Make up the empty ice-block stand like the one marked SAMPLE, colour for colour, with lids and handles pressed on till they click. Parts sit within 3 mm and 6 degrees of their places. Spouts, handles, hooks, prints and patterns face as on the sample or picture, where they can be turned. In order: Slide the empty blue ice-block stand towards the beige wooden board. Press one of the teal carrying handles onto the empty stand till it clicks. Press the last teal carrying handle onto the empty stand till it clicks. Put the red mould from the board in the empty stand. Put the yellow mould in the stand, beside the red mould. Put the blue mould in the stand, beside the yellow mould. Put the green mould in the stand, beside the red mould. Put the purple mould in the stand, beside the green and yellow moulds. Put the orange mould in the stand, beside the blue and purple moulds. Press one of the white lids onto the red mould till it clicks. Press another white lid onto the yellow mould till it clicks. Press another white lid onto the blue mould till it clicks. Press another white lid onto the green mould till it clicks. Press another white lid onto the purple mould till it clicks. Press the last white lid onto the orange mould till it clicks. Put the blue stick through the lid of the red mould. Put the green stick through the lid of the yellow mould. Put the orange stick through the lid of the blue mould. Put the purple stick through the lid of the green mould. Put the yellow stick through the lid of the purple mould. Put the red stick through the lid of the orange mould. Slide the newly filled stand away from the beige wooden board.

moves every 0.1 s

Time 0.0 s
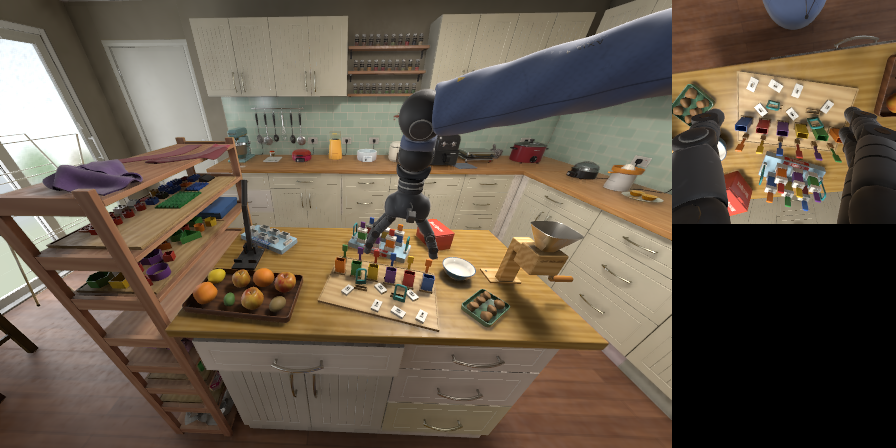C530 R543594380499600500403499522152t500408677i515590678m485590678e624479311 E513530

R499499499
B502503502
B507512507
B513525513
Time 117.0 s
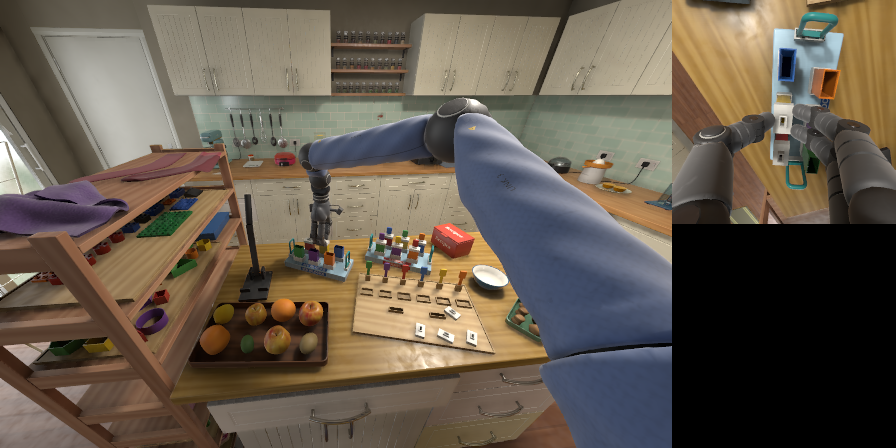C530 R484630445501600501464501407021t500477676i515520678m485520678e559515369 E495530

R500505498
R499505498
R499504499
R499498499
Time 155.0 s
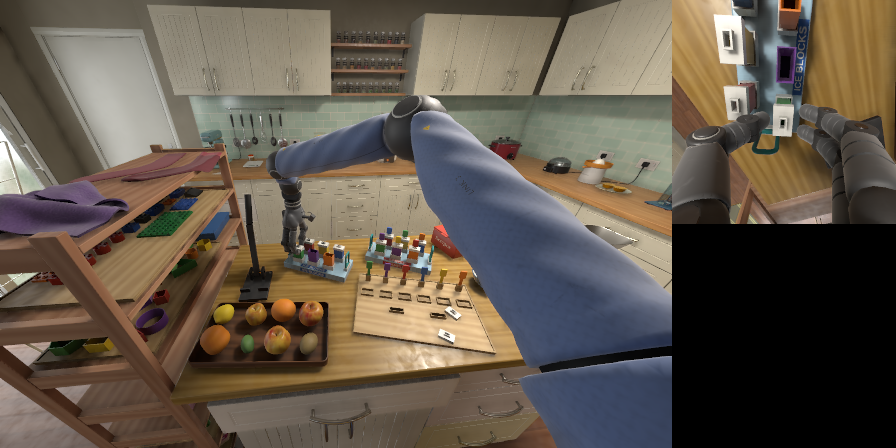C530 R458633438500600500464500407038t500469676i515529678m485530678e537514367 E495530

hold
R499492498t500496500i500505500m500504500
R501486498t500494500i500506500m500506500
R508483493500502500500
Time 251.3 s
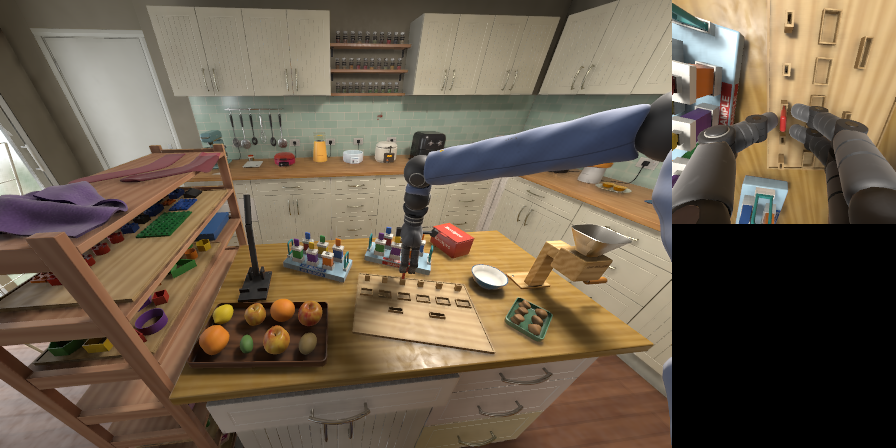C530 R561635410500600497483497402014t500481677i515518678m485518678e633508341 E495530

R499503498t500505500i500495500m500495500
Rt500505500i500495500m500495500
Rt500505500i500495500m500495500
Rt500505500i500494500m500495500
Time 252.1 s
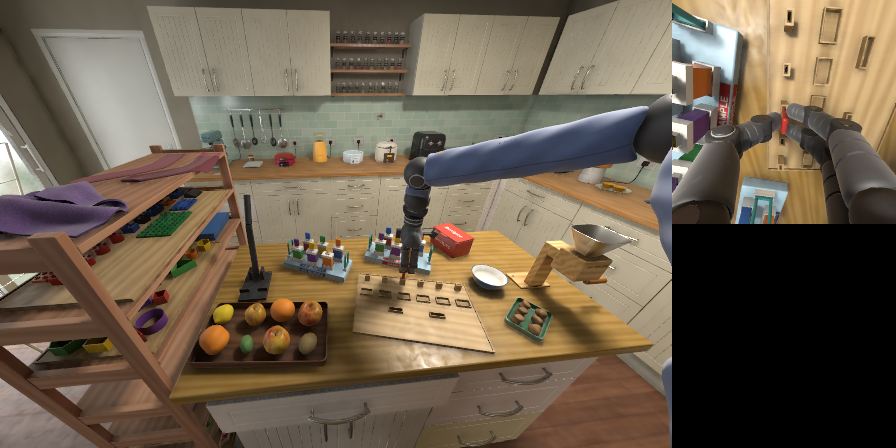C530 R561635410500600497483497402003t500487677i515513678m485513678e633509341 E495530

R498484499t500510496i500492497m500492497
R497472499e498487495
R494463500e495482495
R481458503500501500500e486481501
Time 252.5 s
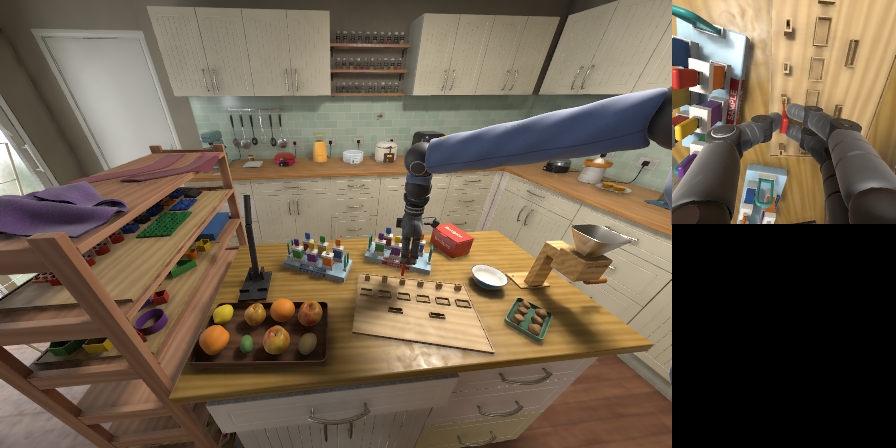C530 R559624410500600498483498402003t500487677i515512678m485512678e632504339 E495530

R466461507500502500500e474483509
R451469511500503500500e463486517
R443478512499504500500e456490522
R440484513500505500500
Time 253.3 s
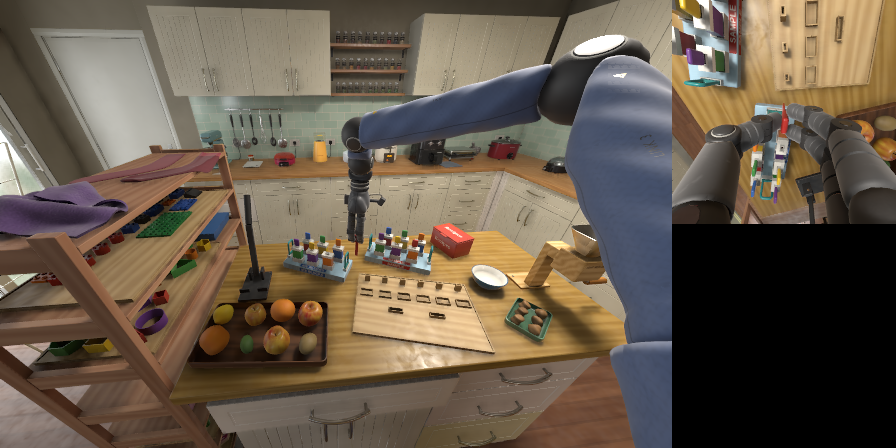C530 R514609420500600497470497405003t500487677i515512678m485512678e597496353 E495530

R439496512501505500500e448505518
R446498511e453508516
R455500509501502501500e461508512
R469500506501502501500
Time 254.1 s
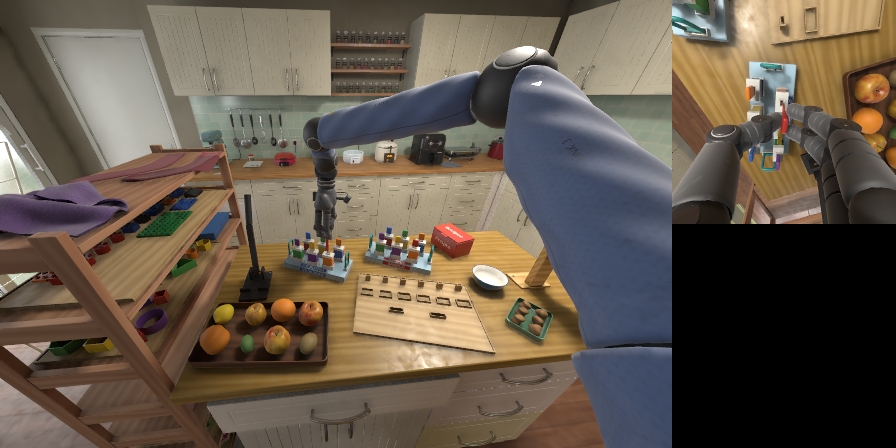C530 R489609426500600497465497406003t500487677i515512678m485512678e573498361 E495530

hold
hold
R500500499500498500500
R501502500500496500500
R501503500
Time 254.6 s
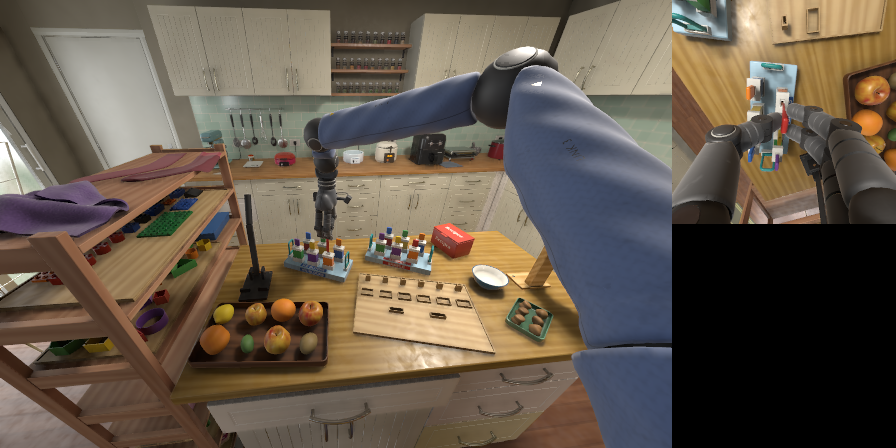C530 R490610426499600497468497405003t500487677i515512678m485512678e573498361 E495530

R500504500
R499504499
R499505498
R499504498
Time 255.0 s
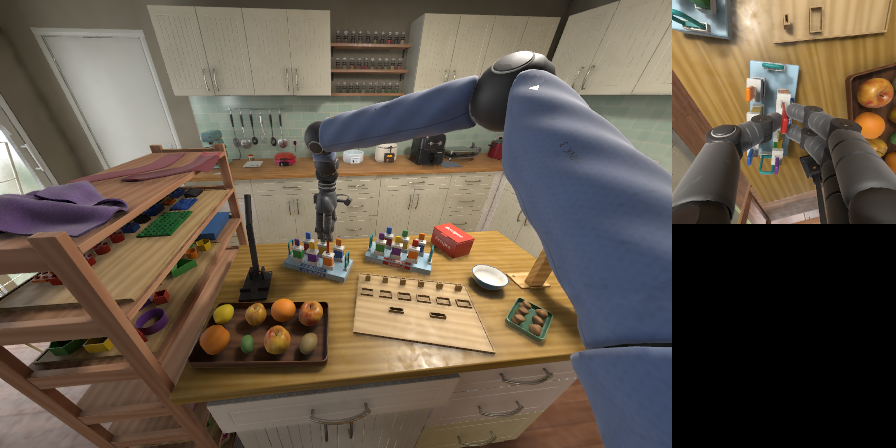C530 R490612426499600497469497405003t500487677i515512678m485512678e574499361 E495530

R499504499
hold
hold
hold
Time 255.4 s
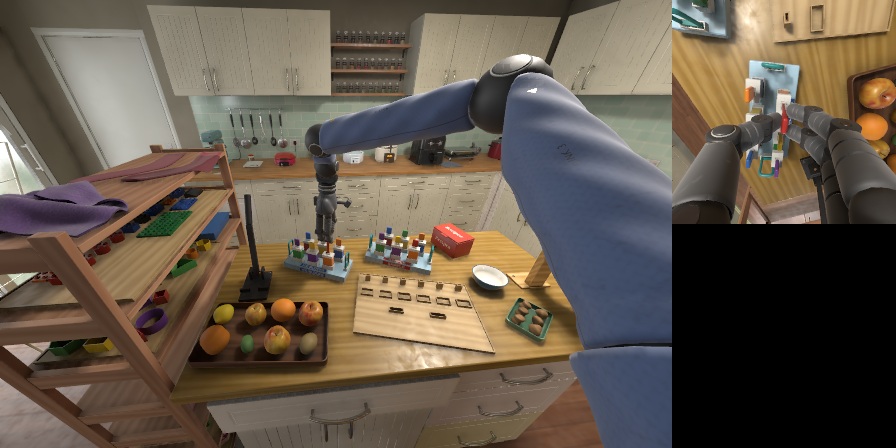C530 R490614426499600497469497405003t500487677i515512678m485512678e574500362 E495530

R500505498
R500512498
R499519499
R498521499
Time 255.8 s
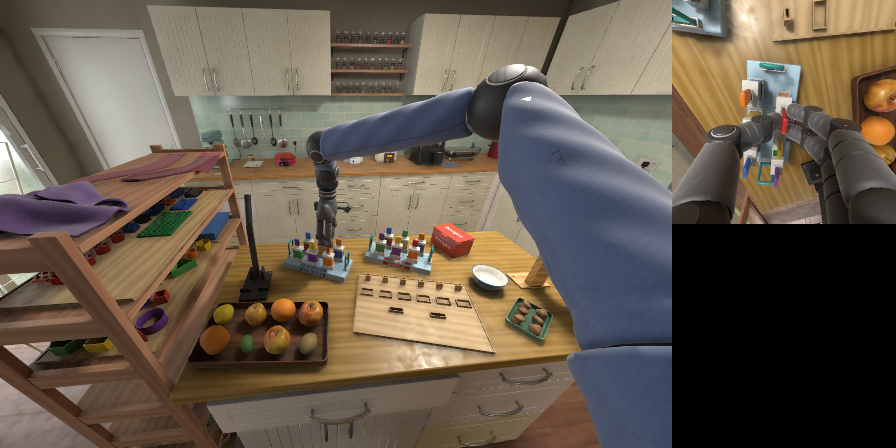C530 R490620427500600497469497405003t500487677i515512678m485512678e574503363 E495530

R499519498
R499514498
R499508498e498506503
R499503499e497503502
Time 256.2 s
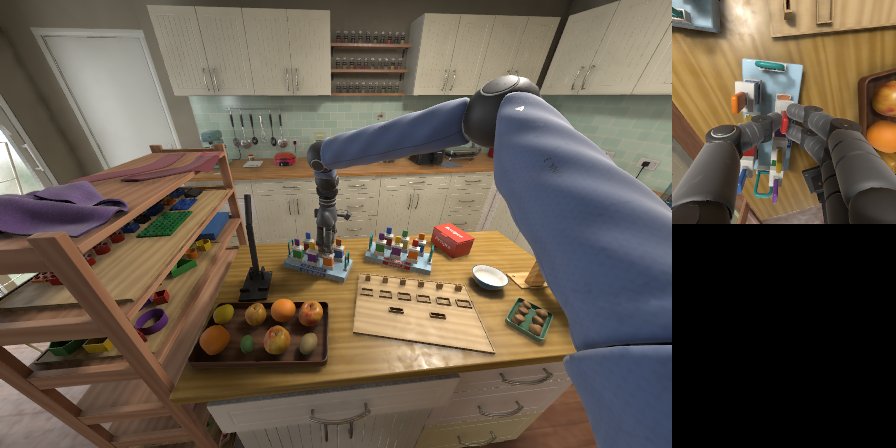C530 R490626426500600497469497405003t500487677i515512678m485512678e574507364 E495530

R499500499e498502501
hold
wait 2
R499498499t500505498i500496499m500496499
Rt500499500i500499500m500499500
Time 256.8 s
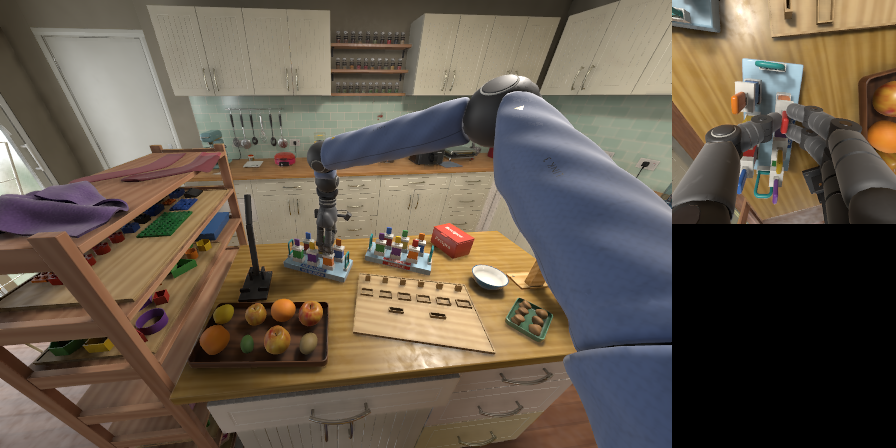C530 R490626426499600497469497405003t500487677i515513678m485512678e574507364 E495530

R499497499t500498500i500501500m500502500
Rt500497500i500503500m500503500
Rt500497500i500504500m500504500
Rt500492500i500508500m500508500
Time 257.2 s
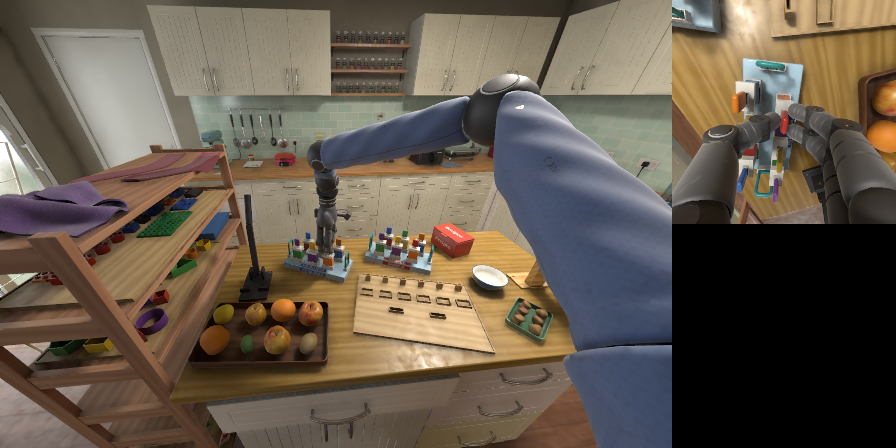C530 R490626426499600497469497405009t500484677i515515679m485515678e574506364 E495530

Rt500488500i500512500m500512500
hold
hold
hold
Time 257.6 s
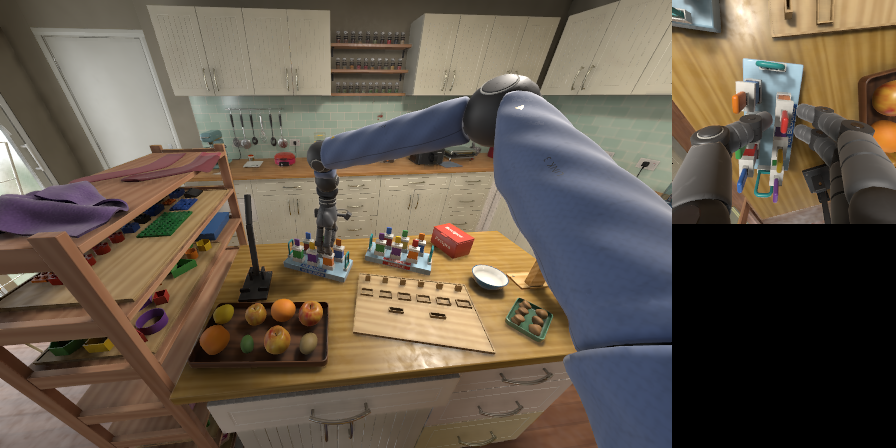C530 R490626427499600497469497405031t500473677i515526679m485526678e574506364 E495530

R499493498t500497500i500503500m500503500
R500486498t500489500i500511500m500511500
R502479498501500501500t500481500i500519500m500519500
R505477497502500503500t500475500i500525500m500525500
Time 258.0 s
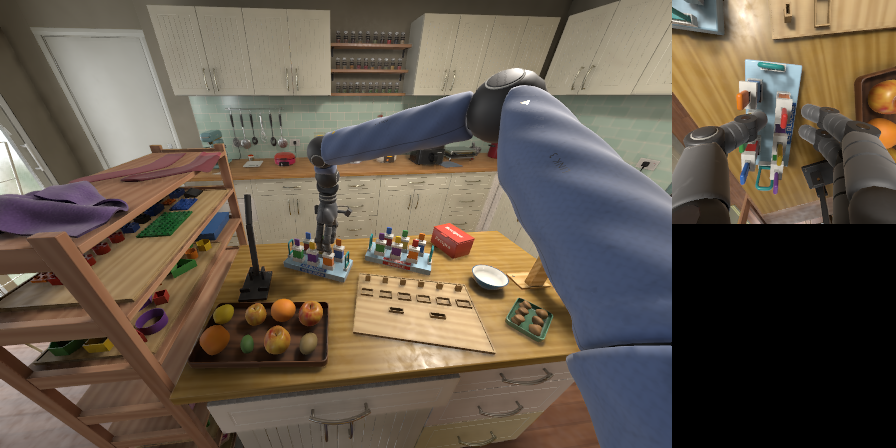C530 R491621426499600498469498405050t500463677i515535679m485535679e575504363 E495530

R508480497t500473499i500527499m500527499
R509484497501501502500t500472499i500528499m500528499
R508489497501501502500t500476500i500527499m500527499
R510492497501500502500t500484500
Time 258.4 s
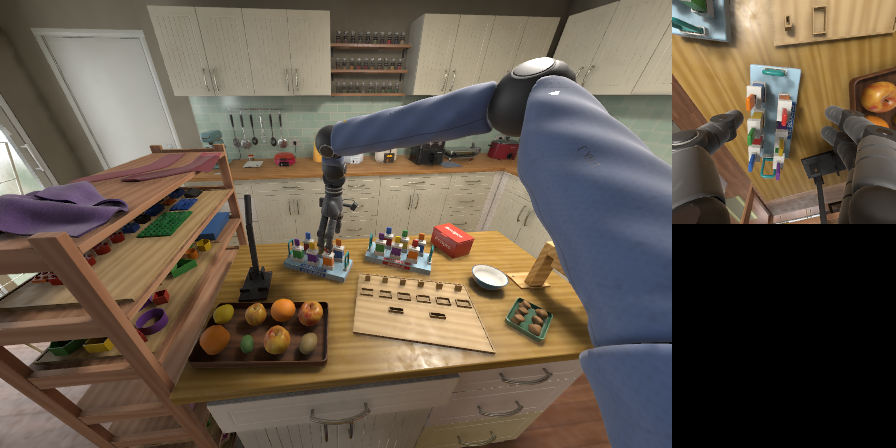C530 R494614426495600500468499405115t500430677i515568679m485568678e583501361 E495530

R512495497500500502500t500488500
R513496498500500502500m500504500
R513499498501501502500
R512502498501501502500t500500499i500501500
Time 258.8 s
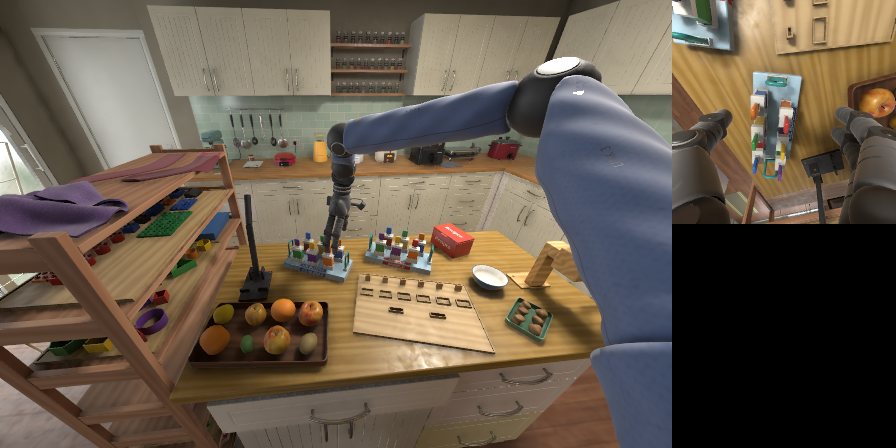C530 R500613425492600501468499405137t500419677i515578678m485579678e591502359 E495530

R512505498501500502500t500501500e517505497
R511507498501500502500
R509508499501501502500
R507510499501501503500
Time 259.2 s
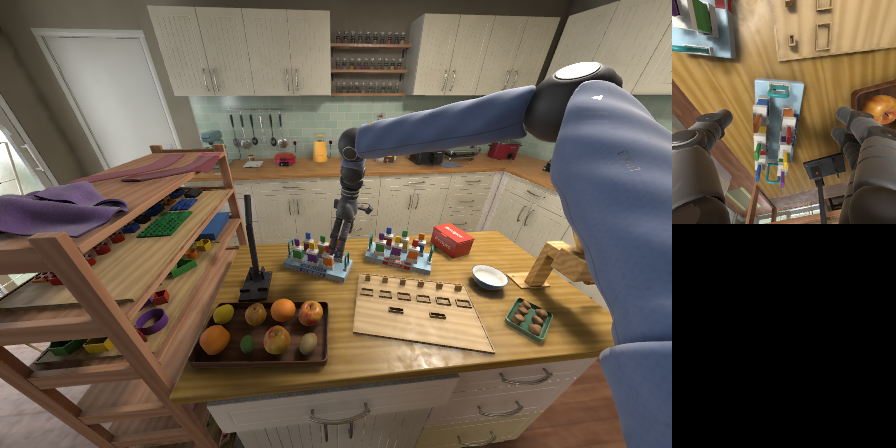C530 R504617425489599503467499406137t500420677i515578678m485579678e598504357 E495530

R505512499502500503500
R504513499
R503512499501500502500
R502512500501501503500
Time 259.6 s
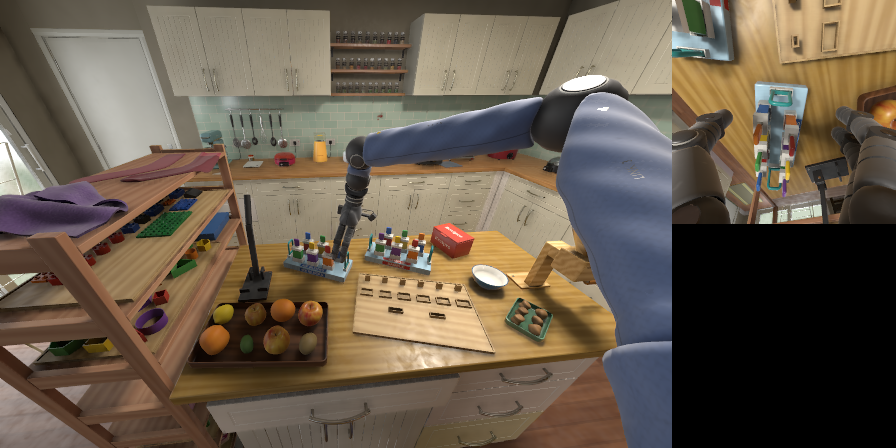C530 R507622425486599504467499406137t500420677i515578678m485579678e603508357 E495530

R501513500
R500513499501500502500
R499513499502500502500
R499513499502501502500e506511502
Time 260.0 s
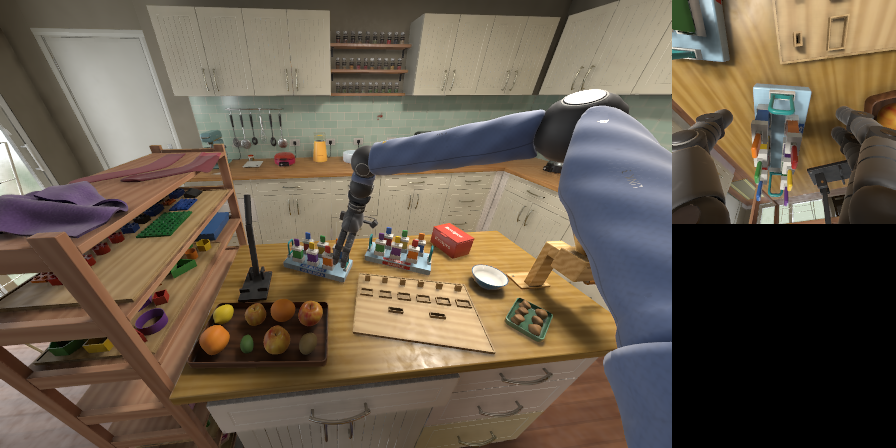C530 R507628426482598506466500406137t500420677i515578678m485579678e607513358 E495530

R498513499501501502500e505511502
R498513500501500502500e505512502
R498514500501500502500e506514502
R497513500501500502500e504513503
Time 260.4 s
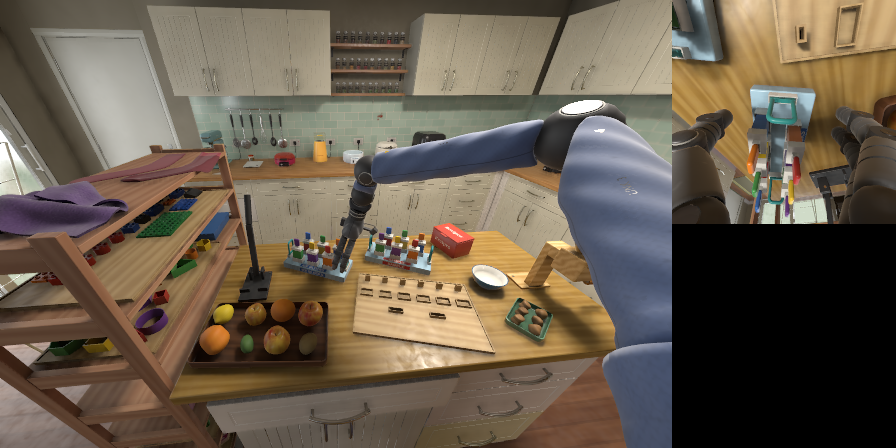C530 R507635426480598508466500406137t500420677i515578678m485579678e608517358 E495530

R497513499501500502500e503513503
R497513499501501502500
R497512500
R497511500501500501500
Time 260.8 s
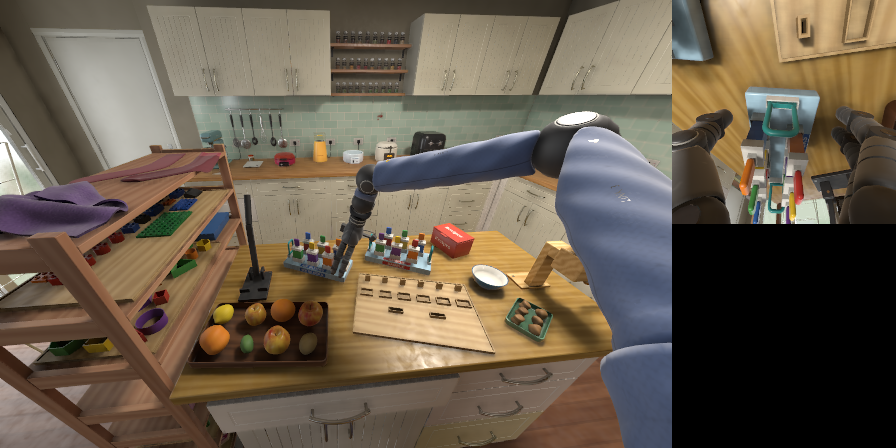C530 R505641427477597509465500406137t500420677i515578678m485579678e609521359 E495530

R497510499501500501500
R498508499
R499504499
hold
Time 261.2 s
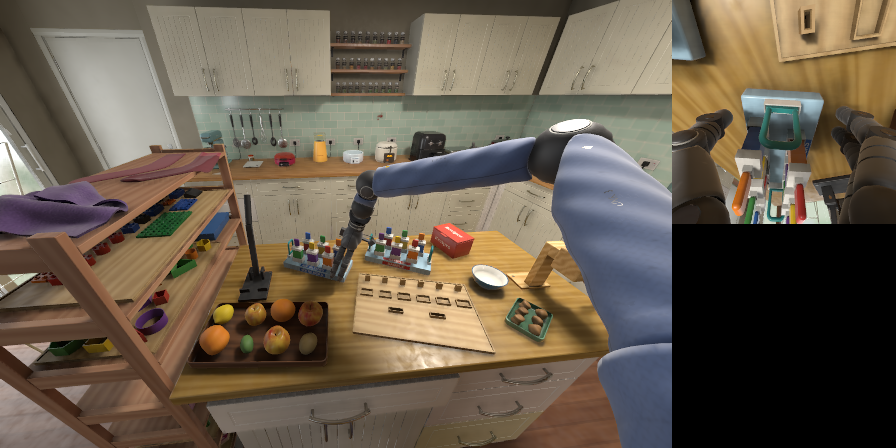C530 R505645427476597509465500406137t500420677i515578678m485579678e609524360 E495530

hold
R499498499
R499499499t500504500i500496500m500496500
R499504500t500508501i500494501m500494501
R498510501t500503500i500497500m500497500
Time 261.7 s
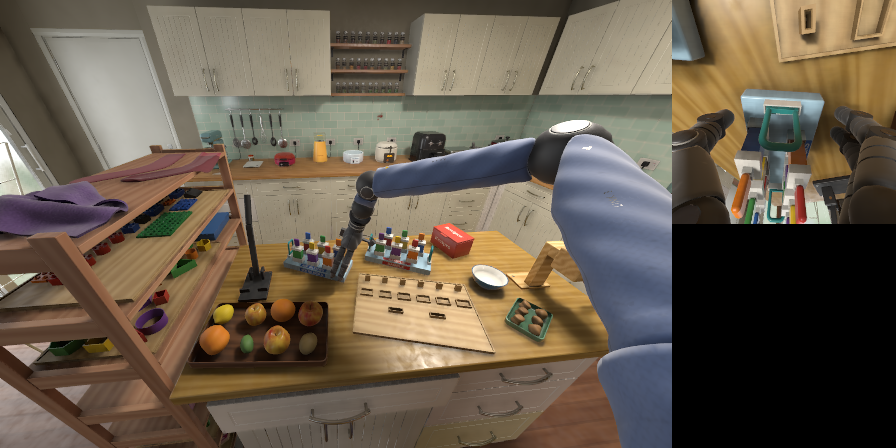C530 R505646427476597509465501406130t500423677i515576678m485576678e609525360 E495530

R498513501t500508501i500493501m500493501
R499512500t500517502i500486502m500486502
R499509499t500500501i500498500m500498500
R499505499t500494499i500505499m500505499
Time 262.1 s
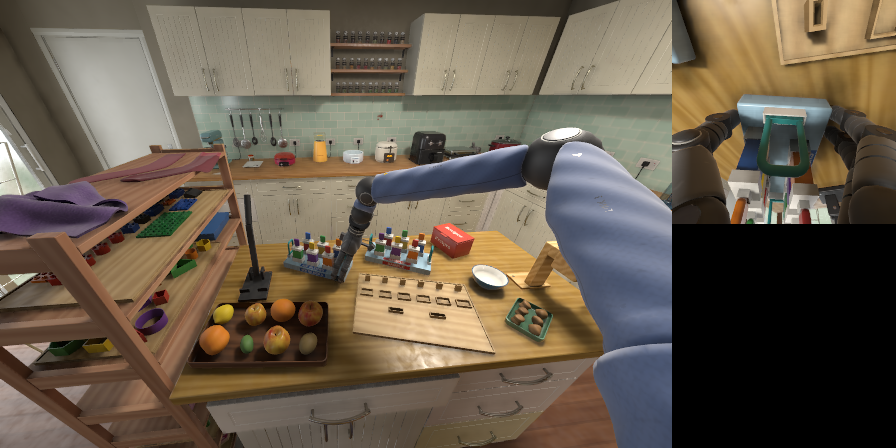C530 R505651428476597509465500406115t500431678i515568679m485568679e609528361 E495530

R499504498t500492498i500508498m500508498e499503501
Ri500505499m500505499e500501500
Rt500499499
R499497499
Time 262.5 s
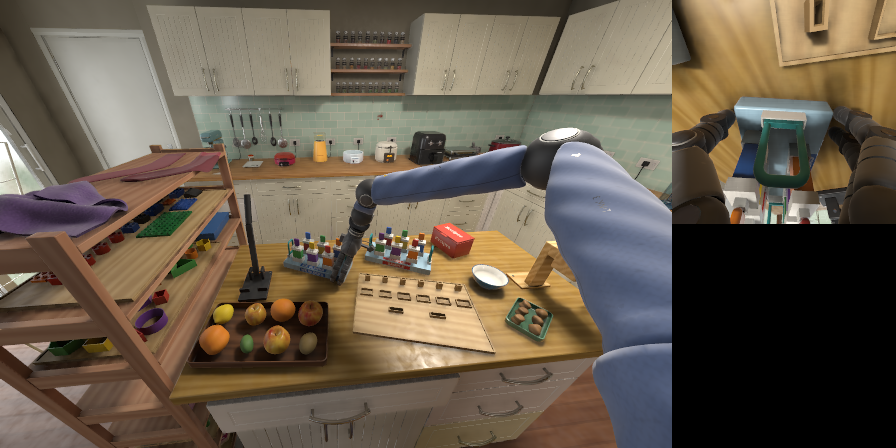C530 R505652428476597509465500406129t500423676i515575678m485575678e608528362 E495530

hold
hold
Rt500506500i500494500m500494500
hold
hold
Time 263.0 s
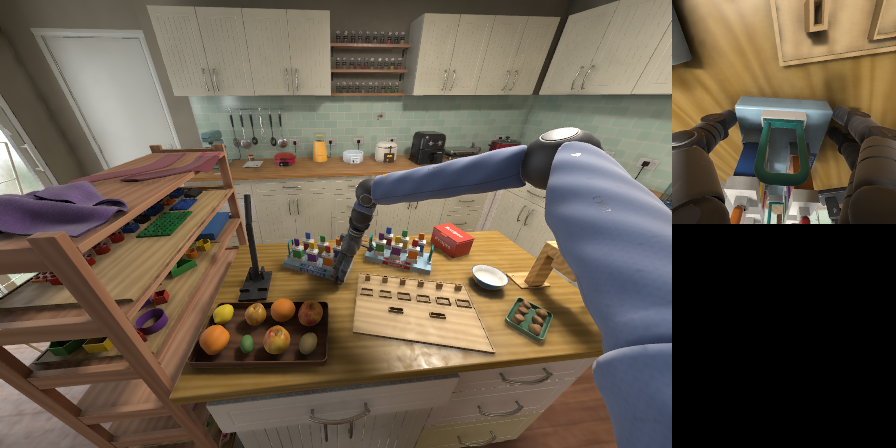C530 R505652428476597509465500406121t500428676i515571678m485571678e608528362 E495530

Ri500494500m500494500
Rt500497500i500494500m500494500
Ri500494500m500494500
Rt500501501i500497501m500497501
Rt500509501i500494501m500494501
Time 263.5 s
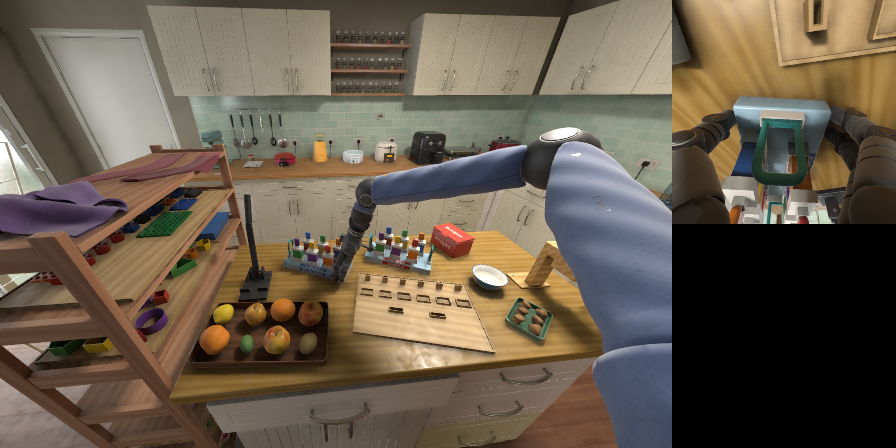C530 R505652428476597509465501406117t500427676i515566678m485566678e608528362 E495530

R499498499500500501500t500515502i500490501m500490501
R499499499t500515501i500489501m500489501
Rt500516501i500486500m500486500
hold
hold
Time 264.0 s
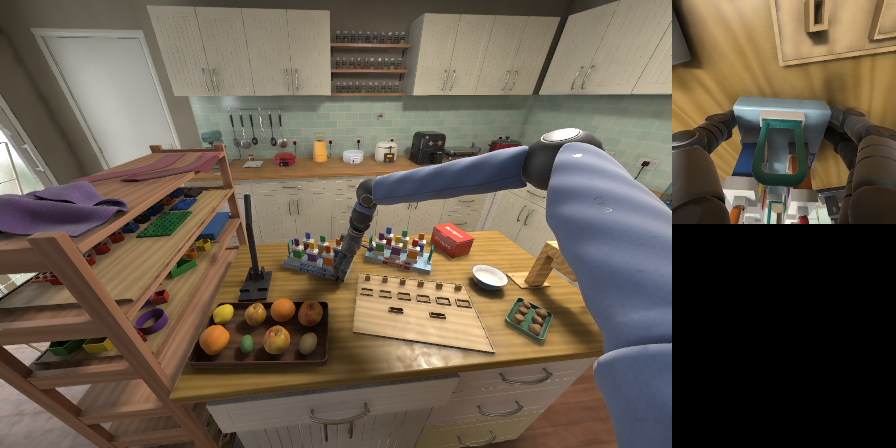C530 R505652428476597510465500406113t500429677i515564678m485564678e609528361 E495530

Rt500516501
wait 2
R497499500
R494499500
R488498501
R482499502
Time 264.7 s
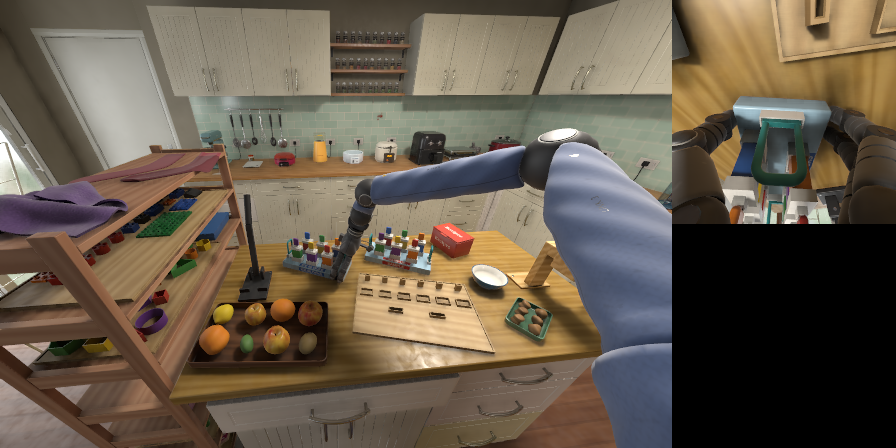C530 R503652428476597510465500406113t500429677i515564678m485564678e607528362 E495530

R476499503
R473499504
R471499504e473502510
R470499504
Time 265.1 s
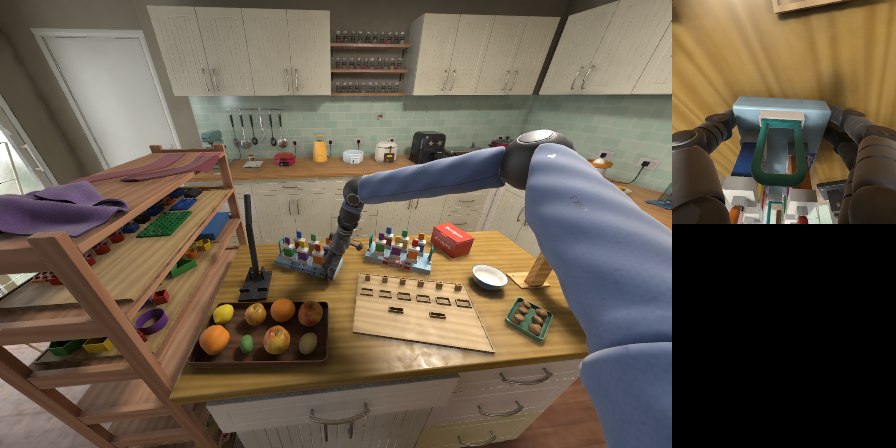C530 R493652430476597510464500407113t500429677i515564678m485564678e598529366 E495530

R470499505
R471499505
R470499505
R470499504
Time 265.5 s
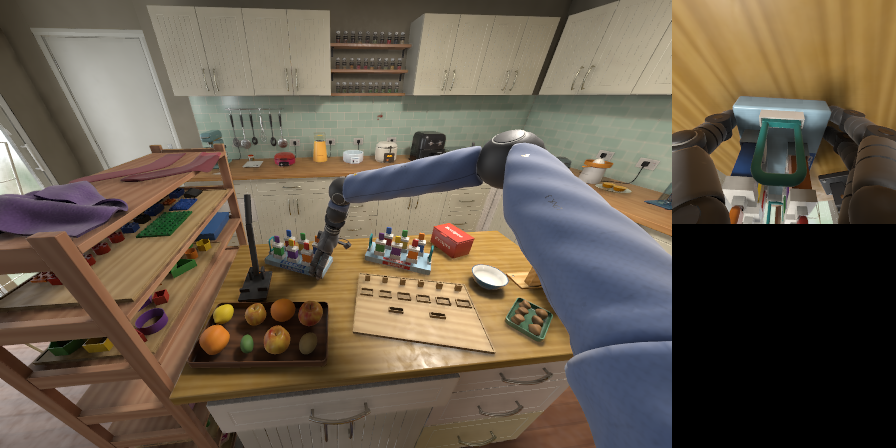C530 R481652433476597510464500407113t500429677i515564678m485564678e588530369 E495530

R470499504
R471499504e471504507
R471499504
R472499504
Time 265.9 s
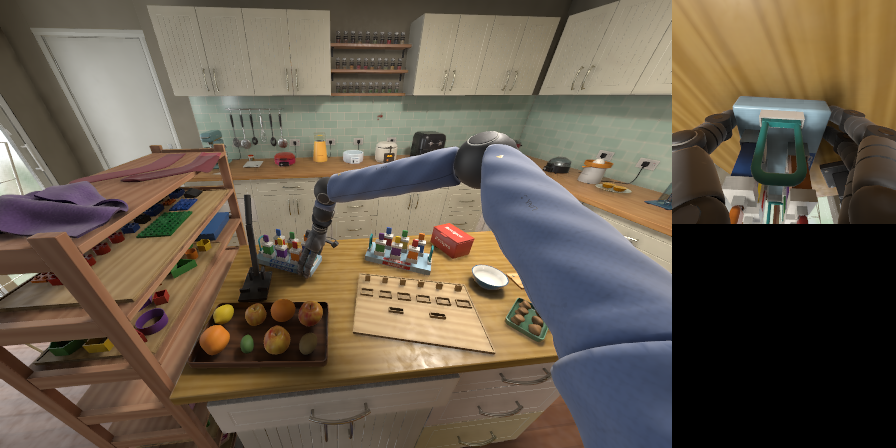C530 R470652435476597509465500407113t500429677i515564678m485564678e577531371 E495530

R476499504
R481499503
R486499501
R491499500
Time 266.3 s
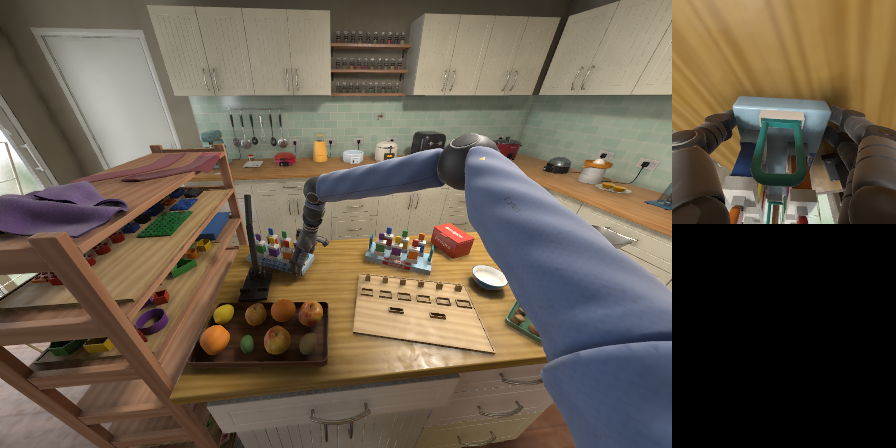C530 R462652436476597510464500407113t500429677i515564678m485564678e570532373 E495530

R495499500
R497499499
hold
hold
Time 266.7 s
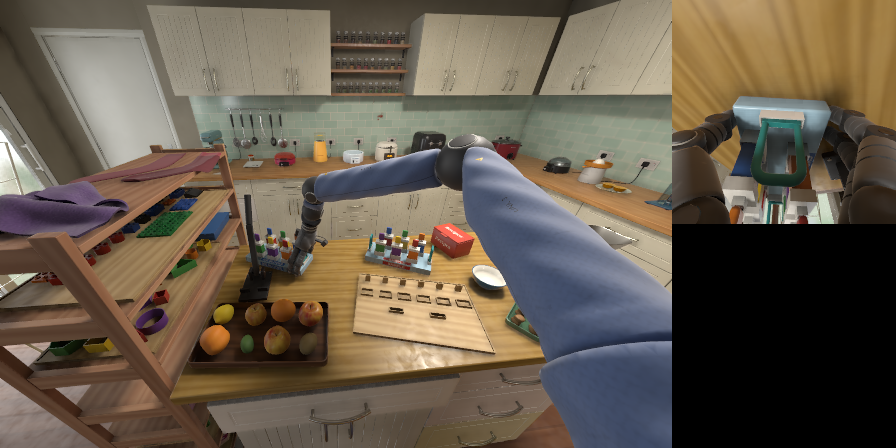C530 R461652437476597510465500407113t500429677i515564678m485564678e569532373 E495530

Rt500513501i500491501m500491501
Rt500504500i500497500m500497500
Rt500499500i500501500m500501500
Rt500498500i500502500m500502500
Rt500497500i500503500m500503500
Rt500496500i500504500m500504500
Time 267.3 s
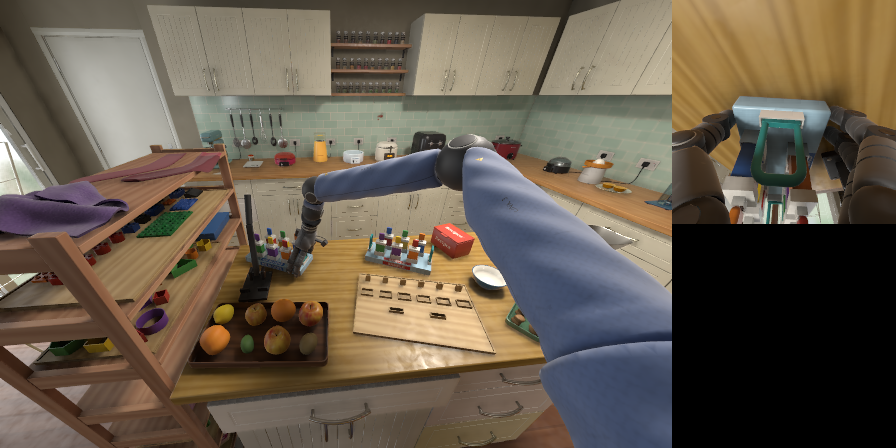C530 R461652437475596509465500406119t500426676i515567678m485567678e569532373 E495530

Rt500490500i500513500m500513500
R499498499t500485500i500518500m500518500
Rt500493501
Rt500496500
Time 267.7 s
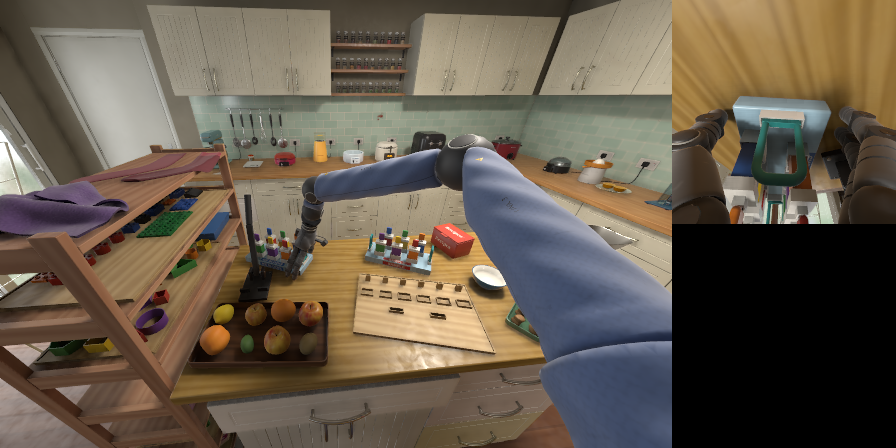C530 R461652437475596509465500406149t500413677i515584678m485584678e569532373 E495530

hold
hold
hold
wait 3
R499497499
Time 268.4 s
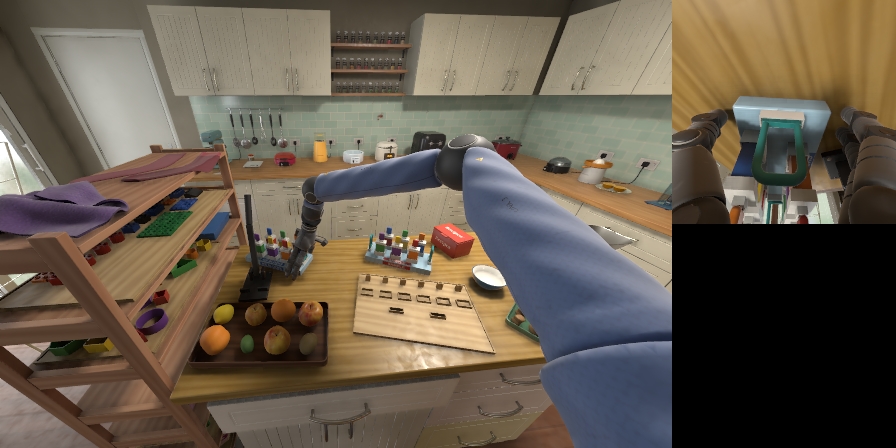C530 R461652437475596509465500406150t500413676i515585678m485585678e569532373 E495530

R500494499
R501490498
R503482497
R504473497
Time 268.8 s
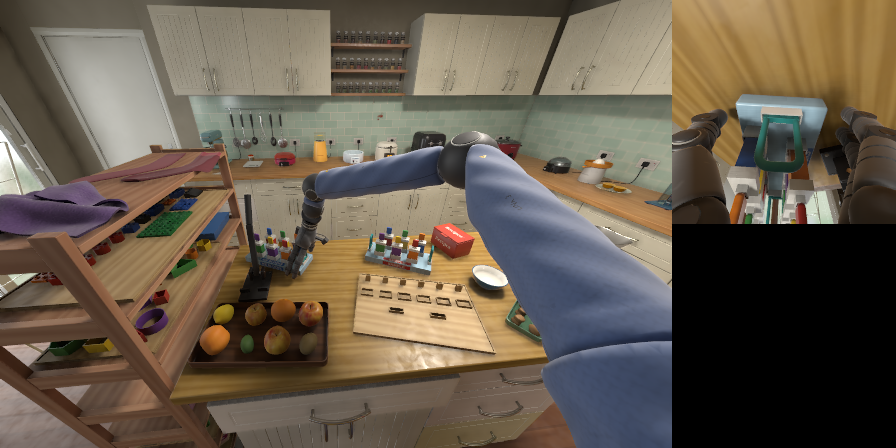C530 R462648436475596509465500406150t500413676i515585678m485585678e571530372 E495530

R506463497e505477494
R507458497500500499500e505475493
R507453496e507475492
R507453496e507477492
